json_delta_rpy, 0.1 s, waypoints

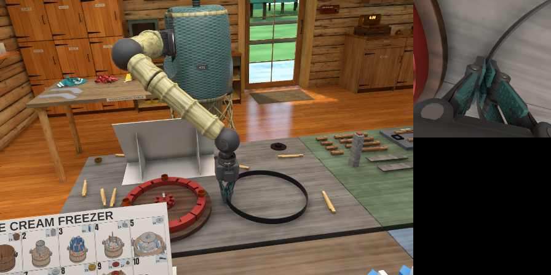R 817 16 26, 0 -4 -100, -1 100 -4, 4. Base. Camera 1705 -115 696, -90 7 -43, 10 99 -5

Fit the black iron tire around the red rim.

{"arm": {"position": {"x": -0.8, "y": 4.7, "z": 27.8}, "rotation": {"roll": -5.3, "pitch": 0.1, "yaw": 0.0}, "grip": 0.00}}
